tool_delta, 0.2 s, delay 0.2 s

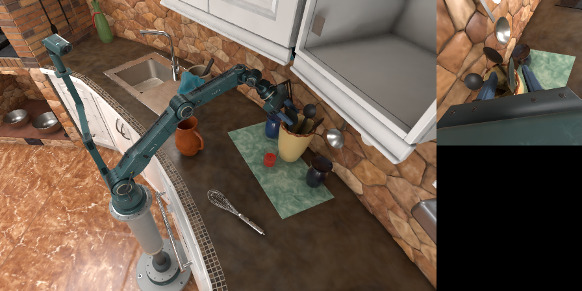R 294 619 741, 74 60 -30, -51 21 -83, 52. Camera 921, 0 73 69, 100 0 0

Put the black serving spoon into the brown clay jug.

R500499508500500500452
